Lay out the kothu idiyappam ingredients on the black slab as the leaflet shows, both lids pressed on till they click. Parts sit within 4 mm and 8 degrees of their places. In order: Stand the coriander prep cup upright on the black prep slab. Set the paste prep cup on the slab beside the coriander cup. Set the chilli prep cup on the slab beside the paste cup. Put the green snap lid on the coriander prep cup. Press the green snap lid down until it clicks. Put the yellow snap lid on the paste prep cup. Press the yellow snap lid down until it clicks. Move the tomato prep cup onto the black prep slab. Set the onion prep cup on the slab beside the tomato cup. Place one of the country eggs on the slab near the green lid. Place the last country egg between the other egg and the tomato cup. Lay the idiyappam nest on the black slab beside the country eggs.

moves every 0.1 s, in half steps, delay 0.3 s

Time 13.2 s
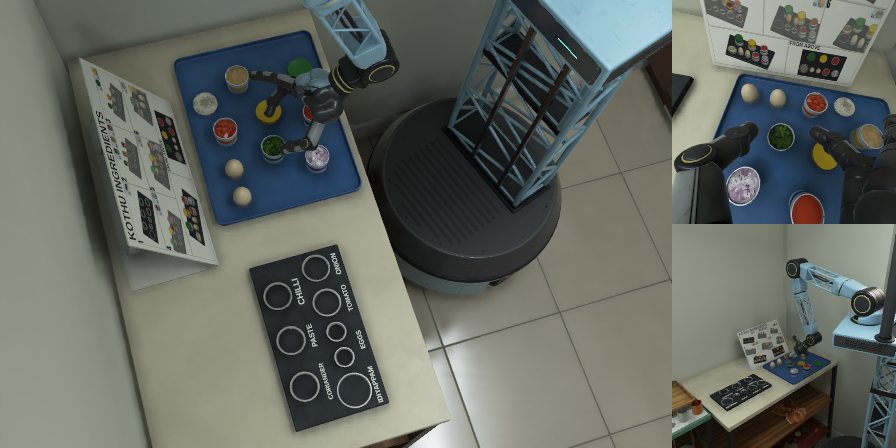C569 R492893459433571478462493592068t500453676i530623658m500545678r470623658e505734460

R490566498i500502498r500502498
R494546499i500502498
R498528499i500503498
R500512500
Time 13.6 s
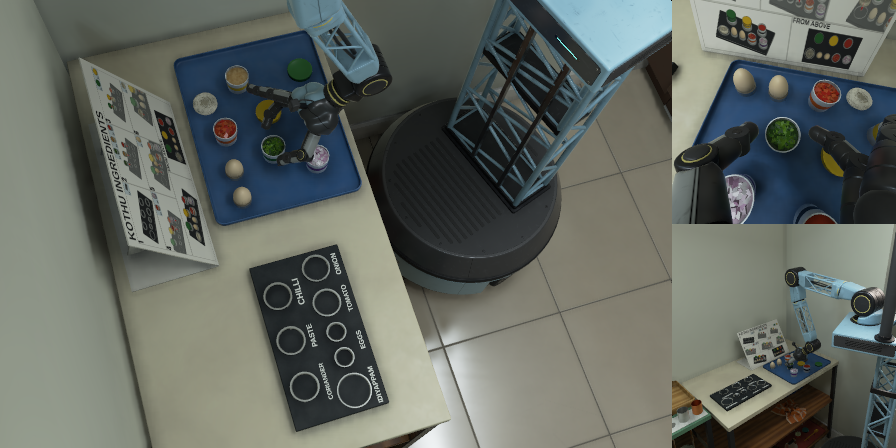C569 R490908458433570477462494592068t500453676i530624658m500545678r470624657e503748460

R502504501i500502498
Ri500502498
hold
Rt500506500m500494500
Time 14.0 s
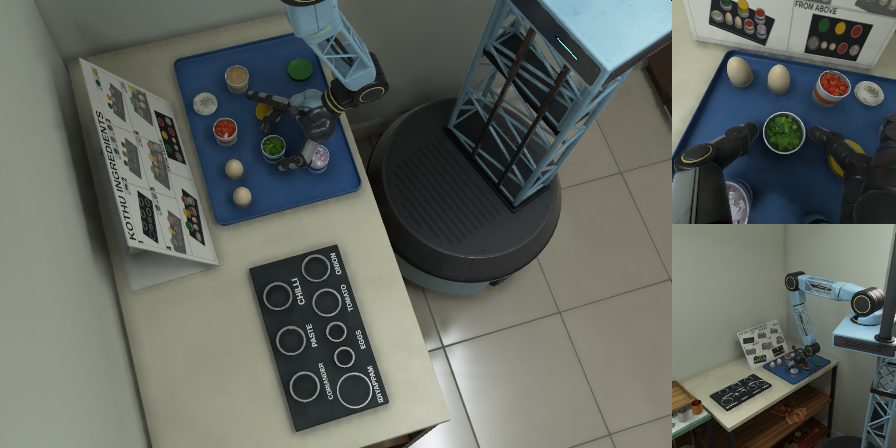C569 R489913458433570477462494592068t500453676i530624657m500545678r470624658e502755460

Rt500509500
Rt500509500
Rt500509500m500495500
Rm500495500
Rt500504500m500495500
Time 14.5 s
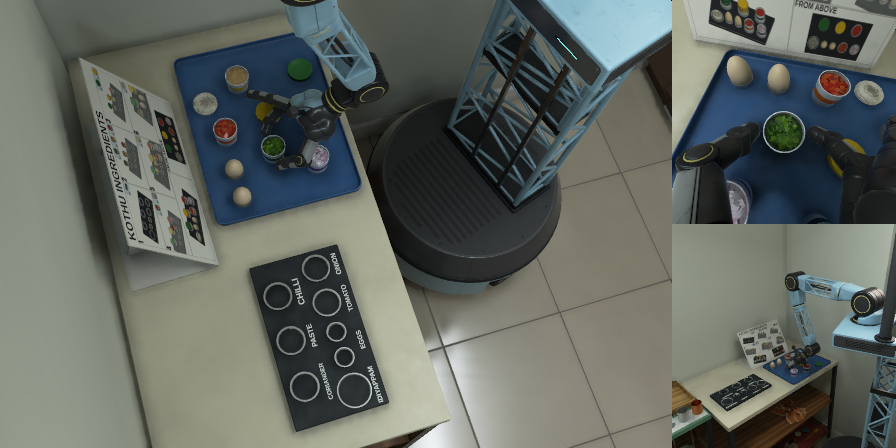C569 R489913458433571477462494592061t500457676i530626655m500541678r470624658e502755460

Rm500495500
Rt500503499m500495500
Rt500504499m500494500
Rt500505499
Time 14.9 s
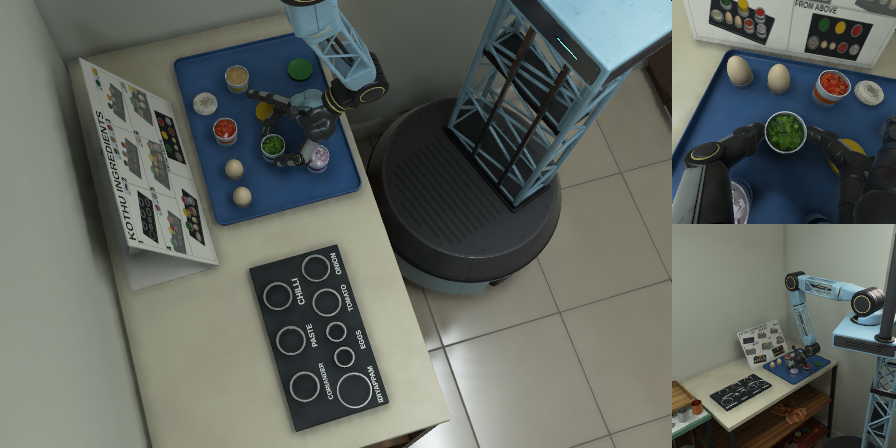C569 R489913458433571477462494592049t500464676i530626655m500537678r470624658e502755460

Rt500505499m500493499
Rt500506498m500492498
hold
hold
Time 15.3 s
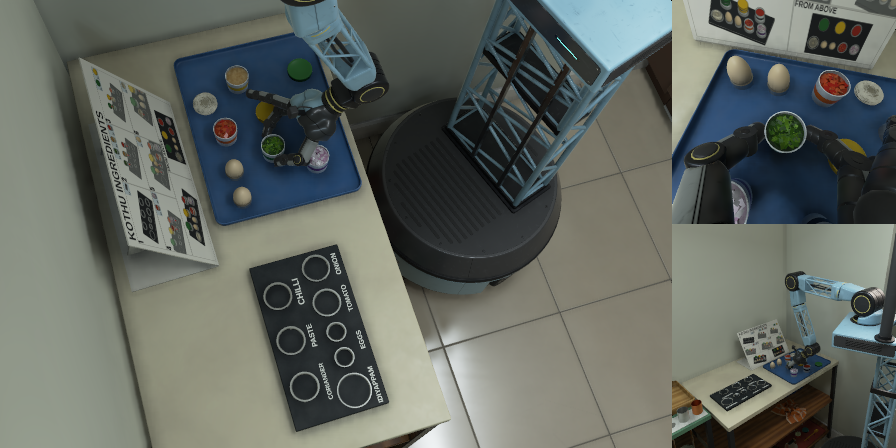C569 R489913458433571477462493592048t500465676i530626655m500536679r470624658e502755460

R500488500
R500474500
R500456496
R500444489e510442491
R502446486
